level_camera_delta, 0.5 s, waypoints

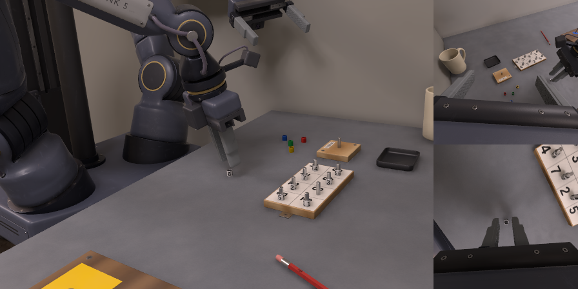R 3 282 717, 22 97 13, 49 0 -87, 22. L 118 102 920, 41 47 -78, -91 10 -41, 110. Camera 318, -2 34 94, 100 6 0

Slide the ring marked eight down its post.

R501519500500499500495 L500500500
